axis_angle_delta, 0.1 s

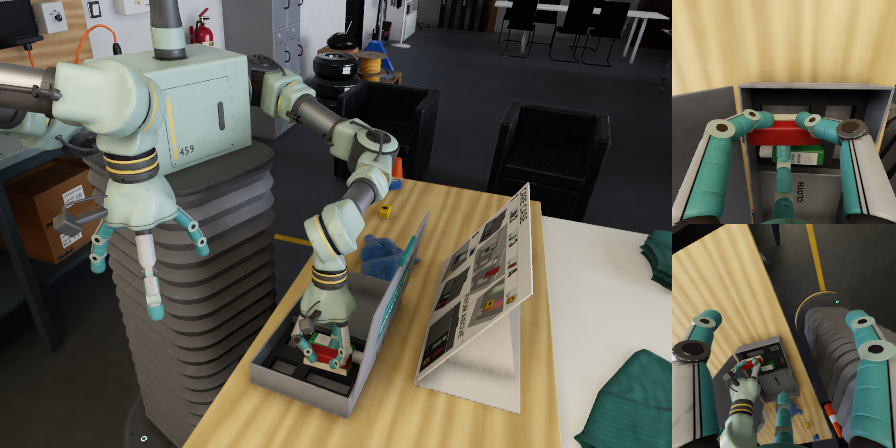R 395 -312 332, 0 0 -100, -86 50 0, 142, tips 0 -82 147, 71 41 147, -71 41 147. L 528 -87 90, 10 -12 -99, -69 -73 2, 33, tips 0 24 146, 20 -10 145, -24 -14 147. Base. Camera 917 -575 737, -53 68 -51, 77 63 4

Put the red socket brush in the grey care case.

right position: 0.0 0.0 0.0; rotation: -0.88 0.47 -0.10 0.1
left position: 0.1 0.2 -2.5; rotation: 0.92 0.39 0.00 1.9; gripper: 1.9; thumb: 0.0 -0.6 -0.3; index: -0.8 0.1 -0.3; middle: 1.2 0.7 -0.5
base: 0.0 0.0 0.0
